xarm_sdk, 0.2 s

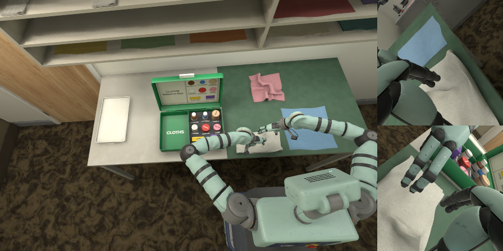R 502 -36 81, 0 1 -100, 17 99 1, 81, tips 12 -10 103, 18 89 104, 4 90 105. L 434 48 81, 0 -1 -100, -18 98 -1, 81, tips 13 11 103, 18 -89 104, 4 -90 105. Base. Camera 94 363 1209, 40 5 -92, -3 -100 -7
right.set_servo_cartesian([501.9, -36.2, 80.5, 179.6, -0.1, 170.3])
right.set_gripper_position(850)
right.move_thumb(12.5, -10.5, 103.2)
right.move_index(18.1, 89.0, 104.0)
right.move_middle(3.7, 89.6, 105.4)
left.set_servo_cartesian([434.0, 47.6, 80.6, -179.6, -0.3, -169.8])
left.set_gripper_position(850)
left.move_thumb(13.3, 10.6, 103.2)
left.move_index(18.2, -89.2, 104.2)
left.move_middle(3.9, -89.6, 104.9)
base.move(0.0, 0.0, 0.0)

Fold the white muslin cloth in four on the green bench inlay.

right.set_servo_cartesian([504.1, -19.1, 61.9, 179.2, 0.1, 175.3])
right.set_gripper_position(846)
right.move_thumb(12.6, -9.9, 102.8)
right.move_index(18.0, 89.0, 104.0)
right.move_middle(3.7, 89.6, 105.5)
left.set_servo_cartesian([425.7, 28.1, 61.1, -179.2, -0.1, -174.8])
left.set_gripper_position(847)
left.move_thumb(13.3, 10.8, 103.5)
left.move_index(18.1, -88.7, 105.1)
left.move_middle(3.8, -89.6, 105.4)
